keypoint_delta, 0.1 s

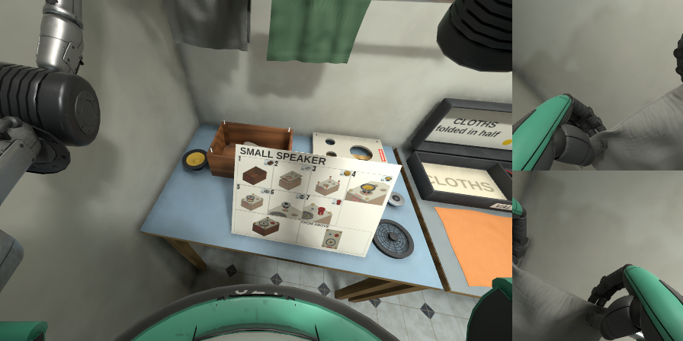R -49 80 641, -19 76 62, 13 -61 78, 8, tips 16 36 124, 24 57 124, 6 61 126, -10 43 56, -22 42 51. L -210 75 669, 11 87 48, -14 49 -86, 3, tips 15 -40 124, 21 -59 126, 4 -58 125, -12 -58 121, -27 -54 110. Base. Head 0 50. Camera 625, 0 78 62, 100 0 0

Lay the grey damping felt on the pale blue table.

R499499499501495507499505494t500509497i500498499m500492497r500500500l500500500 L500498499501498504499503496t501491497i499507498m500504499r500500500l500500500 B500500500
